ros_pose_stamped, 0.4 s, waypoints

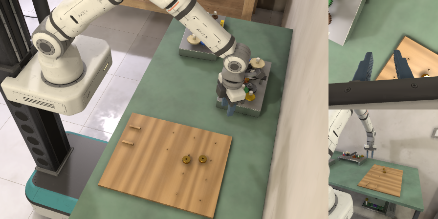R 666 13 953, 0 1 -100, 57 -82 -1, 36. Base. Camera 714 -822 1893, -20 62 -76, 95 31 0
pose: {position: {x: 0.6662, y: 0.0130, z: 0.9531}, orientation: {x: -0.955, y: -0.297, z: -0.004, w: 0.006}}
gripper: {position: 0.0359}
base: {forward: 0.0000, left: 0.0000, turn_left: 0.000}

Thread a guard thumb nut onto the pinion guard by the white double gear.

pose: {position: {x: 0.6314, y: -0.1440, z: 0.9063}, orientation: {x: -0.863, y: -0.505, z: -0.003, w: 0.005}}
